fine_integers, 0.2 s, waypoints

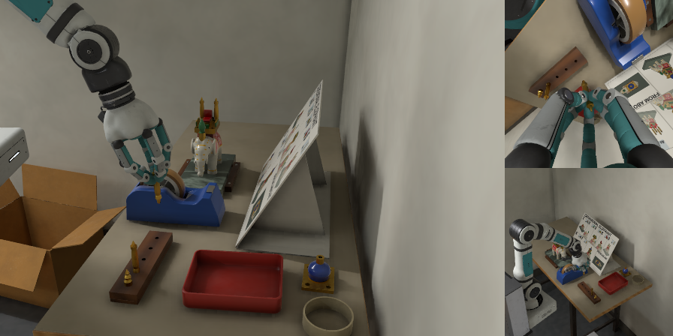R 486 -4 169, 33 -1 -94, 92 -23 32, 8, tips 0 -11 146, 10 -4 146, 8 9 147, -7 10 147, -11 -4 147. Camera 623 -812 547, 6 91 -41, 100 -6 1
48571,-415,16901,22732,18019,3743,773,0,-1129,14633,1049,-381,14632,782,913,14670,-702,1009,14652,-1093,-361,14673

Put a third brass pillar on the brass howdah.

49991,3862,19553,21962,19248,3909,0,0,-196,14106,-146,113,13914,-178,-273,13810,110,-108,13900,370,139,13788
